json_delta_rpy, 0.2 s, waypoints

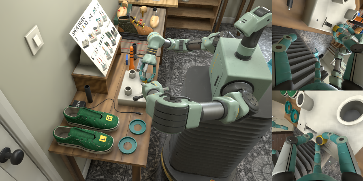R 450 -127 89, 13 66 -74, -15 -73 -67, 30, tips 0 -22 147, 20 11 147, -20 11 147. L 384 29 137, -1 -65 -76, 82 -44 36, 124, tips 0 70 147, 61 -35 147, -61 -35 147. Base. Camera 369 772 951, 10 -67 -73, -99 -15 1

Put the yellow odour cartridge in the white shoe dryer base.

{"right": {"position": {"x": 0.0, "y": -0.5, "z": -9.3}, "rotation": {"roll": 0.0, "pitch": -0.1, "yaw": 0.0}, "grip": 0.11, "thumb": {"thumb_x": 0.0, "thumb_y": -0.5, "thumb_z": 0.5}, "index": {"index_x": -13.1, "index_y": -2.0, "index_z": -4.9}, "middle": {"middle_x": 14.0, "middle_y": -2.0, "middle_z": -6.0}}, "left": {"position": {"x": -0.2, "y": -0.1, "z": -0.1}, "grip": 0.88, "thumb": {"thumb_x": 0.0, "thumb_y": 0.2, "thumb_z": 0.0}, "index": {"index_x": 0.5, "index_y": -0.3, "index_z": -0.8}, "middle": {"middle_x": -0.5, "middle_y": -0.4, "middle_z": -0.8}}, "base": {"forward": 0.0, "left": 0.1, "turn_left": 0.0}}
